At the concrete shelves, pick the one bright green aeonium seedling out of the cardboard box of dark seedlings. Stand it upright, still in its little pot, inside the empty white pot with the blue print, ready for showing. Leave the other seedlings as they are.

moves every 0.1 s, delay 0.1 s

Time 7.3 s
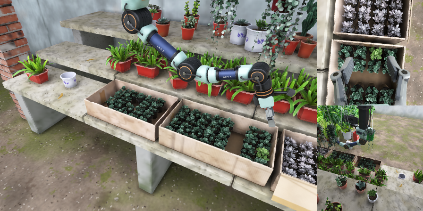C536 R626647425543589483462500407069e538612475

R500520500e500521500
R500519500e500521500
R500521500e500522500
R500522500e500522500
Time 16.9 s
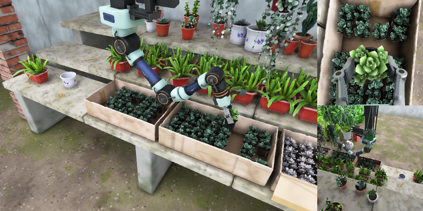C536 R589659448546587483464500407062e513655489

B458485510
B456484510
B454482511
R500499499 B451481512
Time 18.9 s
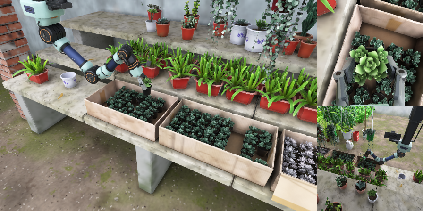C536 R479659526548587492484500401062e398655551

B425472518
B425472518
B427472517
B425471517
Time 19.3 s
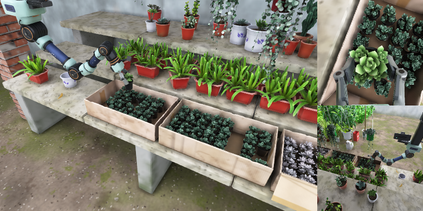C536 R445658544549587495490500401062e359655565

B426472517
B427473517
B430474517
B429473517
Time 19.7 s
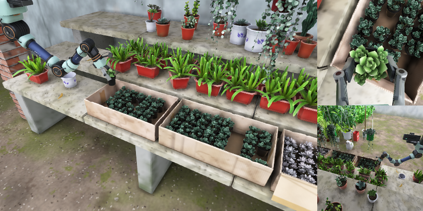C536 R419659556549587497494500400062e336655573

B431473516
B431474516
B434475515
B436476515
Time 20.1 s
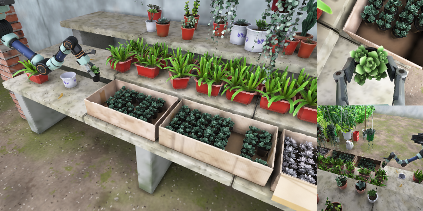C536 R389659568549587500499500400062e306655581

B438476515
B441478514
B442478514
B443479514
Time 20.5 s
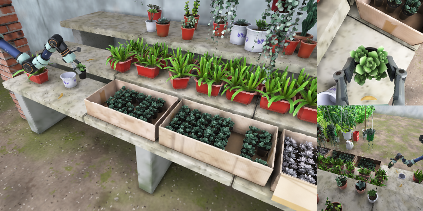C536 R361658579549587502504500400062e272655588

B445480513
B448481512
B453482511
B454483511
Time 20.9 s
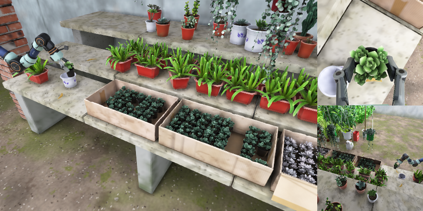C536 R338659586549587504507500400062e249655592

B458484510
B460485509
B463486508
B466488508
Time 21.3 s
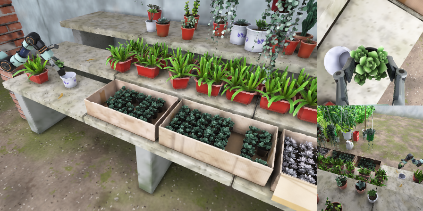C536 R322659590549587505510500400062e236655594

B470489507
B473490506
B477492505
B481493505
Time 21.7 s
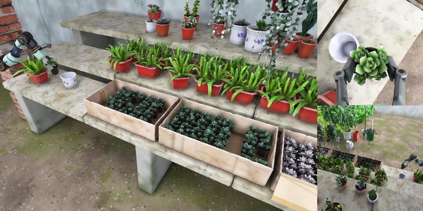C536 R309659593548587506512500401062e222655595

B484494504
B488495503
B491497502
B495498501
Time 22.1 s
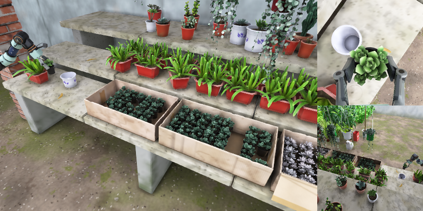C536 R302659595548587506513500401062e215655596

hold
hold
hold
hold
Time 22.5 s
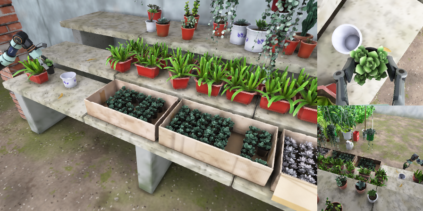C536 R302659595548587506513500401062e213655596

hold
hold
R505503507500499501500
R511507515499497503500
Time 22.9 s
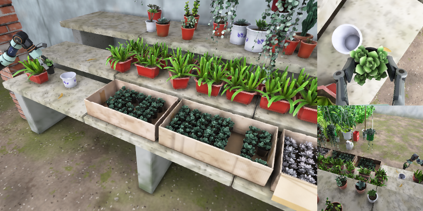C536 R302659596548588507513500401062e214654597

R518510524499495504500
R522513530499493505500
R524515533499493506500
R525516534499493506500
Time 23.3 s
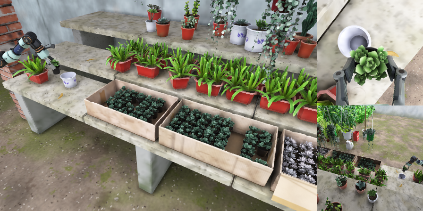C536 R309664605541591509521500402062e218650600

R526519534499494504500
R524523531499496503500
R517530524500498501500
R510534515
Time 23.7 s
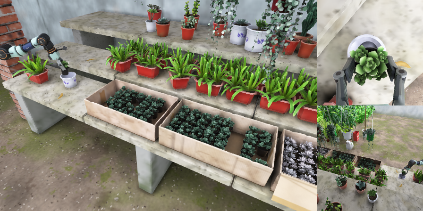C536 R320675620534594510528500404062e226637608

R504532506
R502523502
R501512500
R500504500
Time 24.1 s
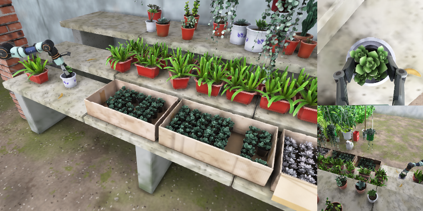C536 R321685621534593510528500404062e226637609

hold
hold
R501506500
R502512501
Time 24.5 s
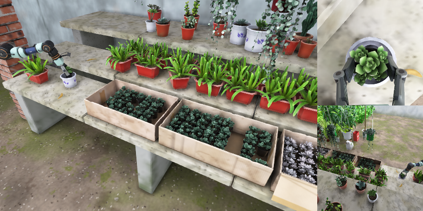C536 R321685621535593510528500404062e225638609

R501516501
R500516500
R500518500
R500517500
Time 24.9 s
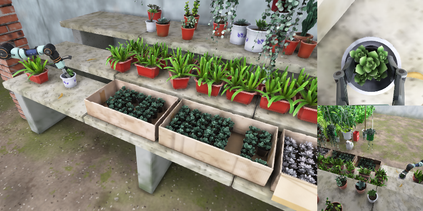C536 R322692621534593510528500404062e225637609

R500513500500499500500
R500509500
R500505500
hold
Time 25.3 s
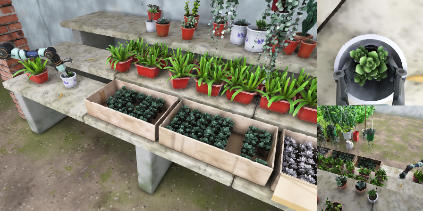C536 R322697621534593511529500404063e226637609

hold
R500501500500500500510
R500501500499500501505
hold
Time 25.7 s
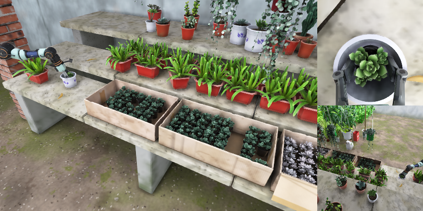C536 R322698621534593511529500404066e226637609

R500499500500500500500
hold
hold
hold
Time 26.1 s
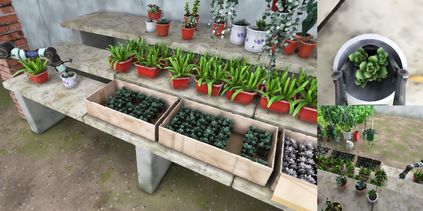C536 R322698621534593510529500404066e226637609

R500494500
R499488499
R498484499
R497482499500500500529
R497474500
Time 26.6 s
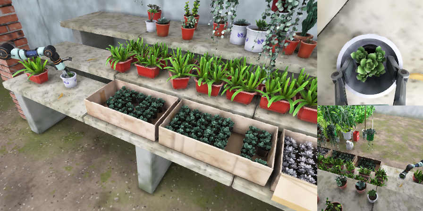C536 R321694621534593510529500404068e225638608

R498466500
R498459499
R498457499
R498464499
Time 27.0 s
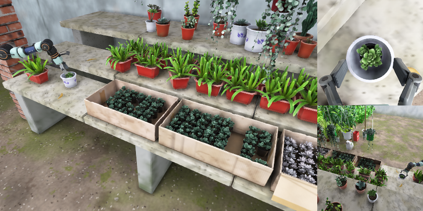C536 R320680621535593510529500404096e225639608

R499474500
R499487500
hold
R500499500
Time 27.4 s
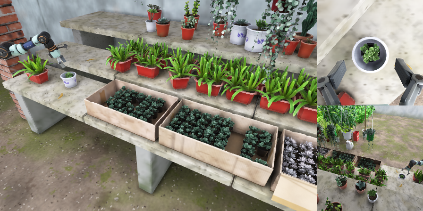C536 R319669621534593510529500404096e226636608

hold
hold
hold
hold
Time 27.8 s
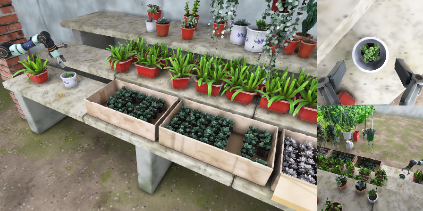C536 R319669621534593510529500404096e226636608

hold
hold
hold
hold
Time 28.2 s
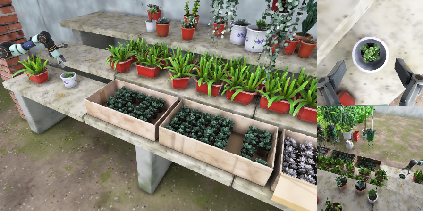C536 R319669621534593510529500404096e226636608

done
